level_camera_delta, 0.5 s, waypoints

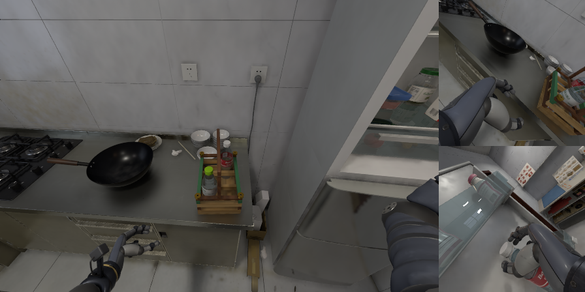R 733 80 95, 98 0 -19, -19 0 -98, 45, tips 15 17 124, 24 77 126, 6 77 125, -10 40 67, -21 39 59. L -230 587 249, 67 51 54, 71 -21 -68, 57, tips 15 -11 125, 24 -82 126, 6 -83 126, -10 -40 66, -22 -39 59. Base. Head -13 39. Camera 721, 0 63 78, 100 0 0

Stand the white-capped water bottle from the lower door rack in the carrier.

R500500500500500500491t500505500i500495500m500495500r500500500l500500500 L500500500500500500501t500501500i500499500m500500500r500500500l500500500 B500500500 E500500
